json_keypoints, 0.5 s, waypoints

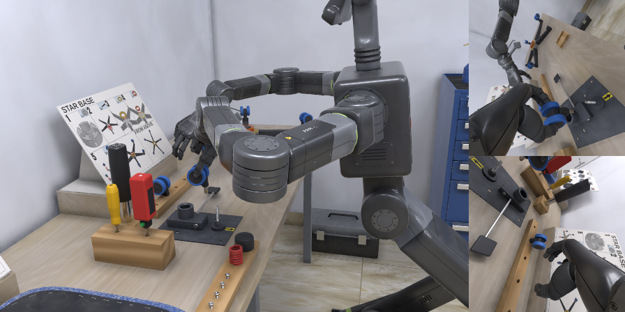R 594 -72 143, 42 -16 -89, 32 95 -1, 56, tips 15 11 124, 24 82 125, 7 82 125, -10 40 66, -21 39 60. L 445 171 183, 45 3 -89, -7 100 0, 41, tips 15 -18 124, 24 -74 125, 6 -74 125, -10 -43 56, -22 -41 51. Base. Camera 14 1203 591, 29 -90 -32, -95 -29 -4
{"right": {"points": [542.9, -52.9, 249.7, 581.6, -107.8, 143.2, 605.9, -35.8, 142.1], "thumb": [14.9, 11.2, 124.4], "index": [23.8, 82.2, 125.3], "middle": [6.5, 82.3, 125.4], "ring": [-10.0, 39.9, 65.7], "little": [-21.1, 39.2, 59.6]}, "left": {"points": [392.1, 167.0, 290.5, 443.2, 201.4, 183.2, 447.8, 140.8, 183.1], "thumb": [15.3, -18.2, 124.3], "index": [23.7, -73.8, 125.3], "middle": [6.0, -74.0, 125.4], "ring": [-9.8, -42.9, 55.6], "little": [-21.7, -41.3, 50.7]}, "base": [0.0, 0.0, 0.000]}

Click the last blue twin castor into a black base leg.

{"right": {"points": [577.7, 34.4, 238.6, 630.9, -4.7, 131.3, 632.1, 71.5, 131.3], "thumb": [15.6, 11.4, 124.5], "index": [23.8, 82.0, 125.2], "middle": [6.5, 82.2, 125.4], "ring": [-10.0, 39.8, 65.6], "little": [-21.6, 39.3, 59.1]}, "left": {"points": [392.1, 167.9, 290.4, 443.8, 194.9, 183.0, 447.2, 148.8, 183.0], "thumb": [18.7, -56.3, 111.3], "index": [22.4, -54.3, 120.3], "middle": [5.0, -55.4, 118.7], "ring": [-10.0, -42.7, 55.6], "little": [-21.3, -41.3, 50.8]}, "base": [0.1, -0.2, 0.000]}
